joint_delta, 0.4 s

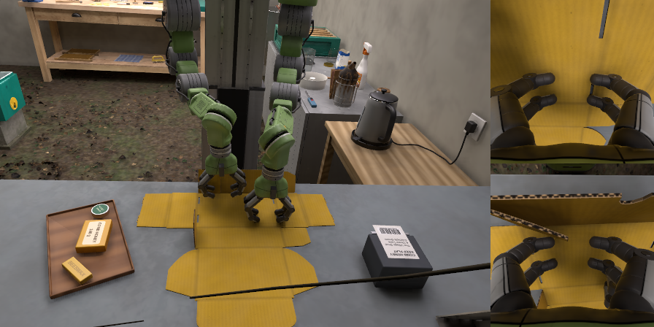R joints -17 -7 70 38 47 -123 -31, 510 -49 25, 0 7 -100, -1 100 7, 46, tips 19 -31 131, 18 31 130, -18 31 130, -18 -31 131. L joints -13 14 47 35 36 -112 -41, 595 81 2, 7 -1 -100, 1 100 -1, 47, tips 18 31 130, 18 -31 130, -18 -31 131, -18 31 131. Torso joints 722. Base. Camera 1347 -79 674, -84 9 -54, 7 100 6

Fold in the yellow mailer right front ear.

R515567455487462533462501t500500500i500500500m500500500r500500500 L498490492507486518497519t500505506i500487508m500500500r500500500 T499 B500500500
